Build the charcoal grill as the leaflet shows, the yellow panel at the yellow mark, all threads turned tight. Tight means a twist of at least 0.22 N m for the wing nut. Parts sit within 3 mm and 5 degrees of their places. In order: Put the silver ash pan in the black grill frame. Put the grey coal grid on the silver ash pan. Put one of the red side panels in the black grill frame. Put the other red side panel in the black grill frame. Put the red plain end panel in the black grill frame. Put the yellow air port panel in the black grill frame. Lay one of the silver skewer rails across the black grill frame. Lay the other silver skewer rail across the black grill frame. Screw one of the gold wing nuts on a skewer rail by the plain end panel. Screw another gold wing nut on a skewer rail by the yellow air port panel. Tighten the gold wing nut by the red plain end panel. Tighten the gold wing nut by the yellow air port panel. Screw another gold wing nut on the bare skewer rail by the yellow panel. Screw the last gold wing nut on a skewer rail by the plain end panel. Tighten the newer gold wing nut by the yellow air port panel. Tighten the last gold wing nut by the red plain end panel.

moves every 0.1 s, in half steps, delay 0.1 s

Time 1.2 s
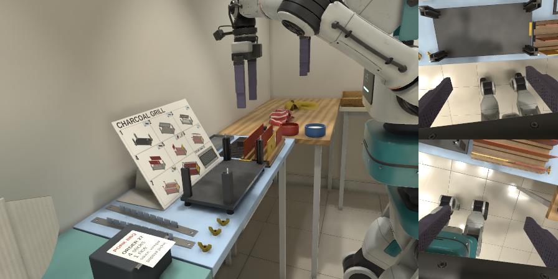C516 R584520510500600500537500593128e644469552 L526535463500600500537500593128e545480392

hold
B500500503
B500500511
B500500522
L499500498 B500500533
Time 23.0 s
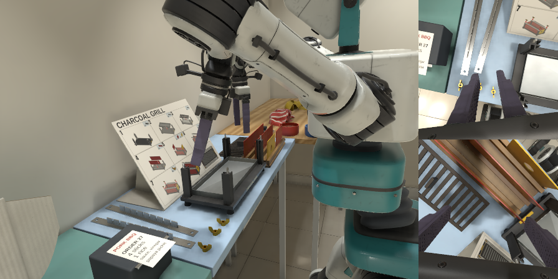C516 R527574535500600499512499401128e601501549 L486559414469595504512500599030e500484337

R505546599502548499500
R504546598503546501500
R507544594503544501500
R505536577501538502500
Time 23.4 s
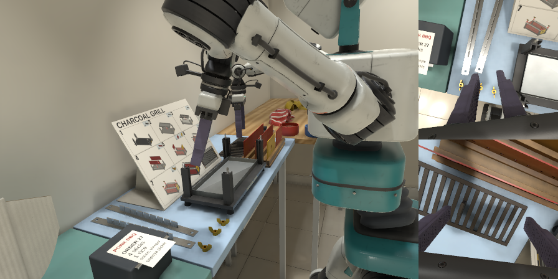C516 R528584557500600500475500403128e602507551 L486559413469595504512500599030e500483337

R501526555500528500500
R500514529502514499500
hold
hold
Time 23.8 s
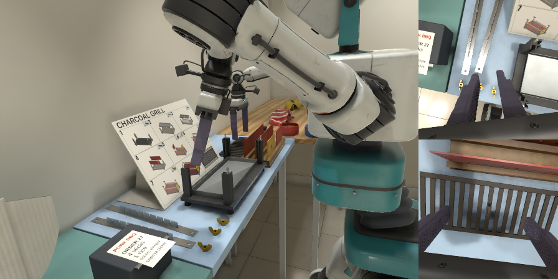C516 R529591570500600499455500411128e600510551 L486559414469595503512500599030e500483337

hold
hold
R496518500500498500460
R495538498501498502460
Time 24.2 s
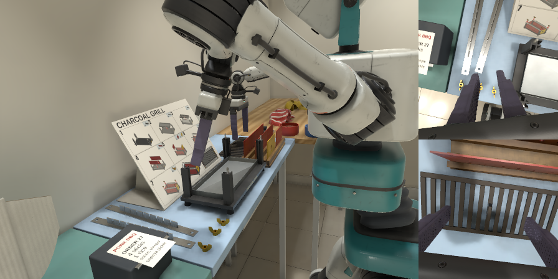C516 R529591570500600500455500411128e601510551 L486559414469595503512500599030e500483337

R495544498501500502460
R497538499500500500500
R498530501500500500460
R500526500500500500460
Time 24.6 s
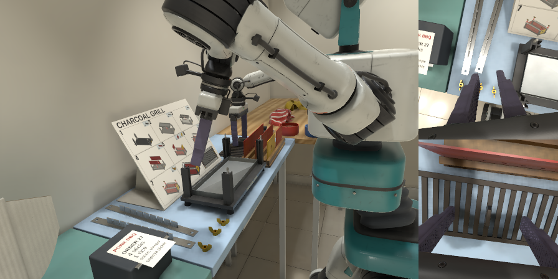C516 R528599570500600500455500411103e599513551 L486559414469595503512500599030e500483337

R500516500500500500460
R500504500500500500460
R499498498500500500476
hold
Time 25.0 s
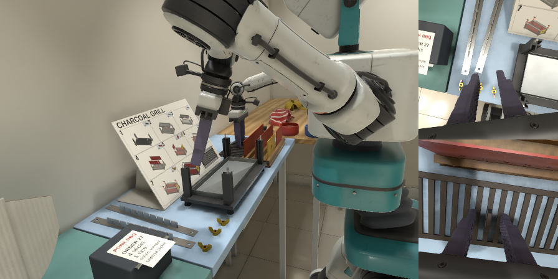C516 R528603570500600500455500411033e598514551 L486559414469595503512500599030e500483337

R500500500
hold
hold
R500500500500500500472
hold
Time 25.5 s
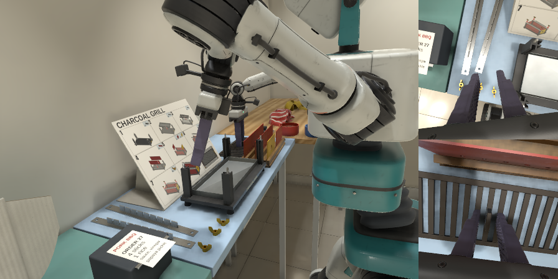C516 R528603570500600500455500411018e598514551 L486559414469595504512500599030e500483337

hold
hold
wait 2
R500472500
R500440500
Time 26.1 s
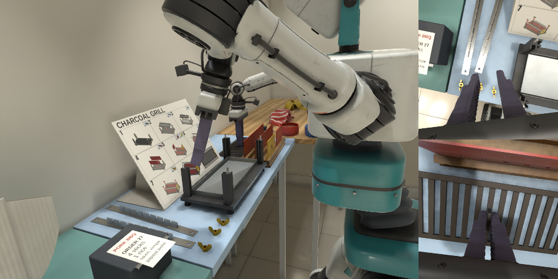C516 R528602570501600500455500411008e598514551 L486559414469595503512500599030e500483337

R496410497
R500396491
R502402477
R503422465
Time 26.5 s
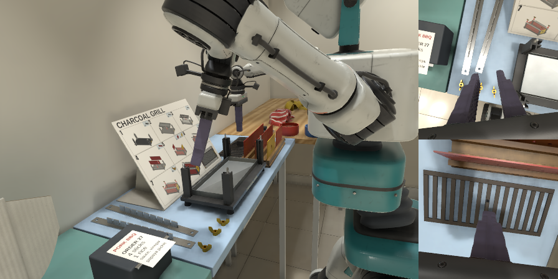C516 R528582569499600500455500411000e601509551 L486559413469595504512500599030e500483337

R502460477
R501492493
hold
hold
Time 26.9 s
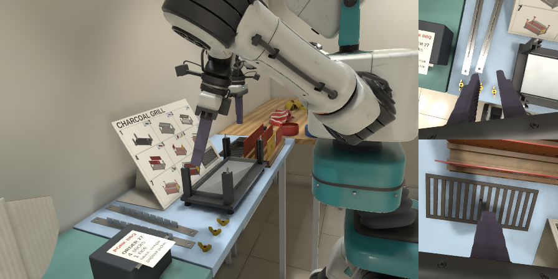C516 R529575564500600500455500411000e602505550 L486559414469595503512500599030e500483337

hold
R501518506500500500528
R500538513
R499554521
